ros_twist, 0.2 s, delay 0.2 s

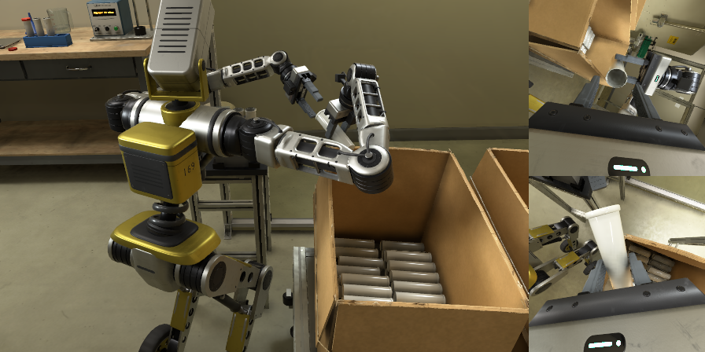R 298 -341 942, 22 36 -91, 85 -53 0, 41. L 353 -253 989, -48 -77 -43, -23 -36 90, 59. Base. Camera -796 -694 1483, 75 41 -51, 46 -89 -4

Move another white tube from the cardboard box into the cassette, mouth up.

right_twist: {linear: {x: 0.000, y: 0.000, z: 0.000}, angular: {x: 0.00, y: 0.00, z: 0.00}}
right_gripper: {position: 0.028}
left_twist: {linear: {x: -0.051, y: -0.070, z: -0.042}, angular: {x: -0.01, y: 0.03, z: 0.00}}
left_gripper: {position: 0.066}
cmd_vel: {linear: {x: 0.000, y: 0.000}, angular: {z: 0.00}}
